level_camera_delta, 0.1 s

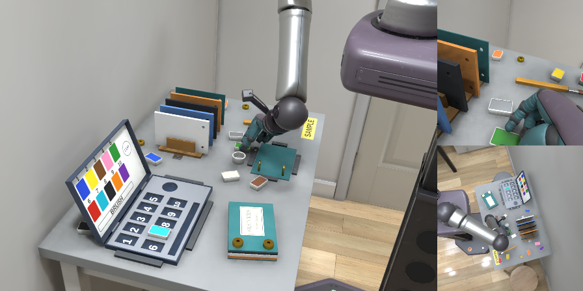R 98 682 1071, -48 87 11, 22 0 98, 9, tips 16 29 123, 16 64 124, 6 43 73, -10 40 65, -21 39 58. Base. Camera 705, 2 54 84, 100 -4 0

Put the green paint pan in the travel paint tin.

R501504501499500500513t499492502i498509502m500500501r500500501l500500502 B500500500
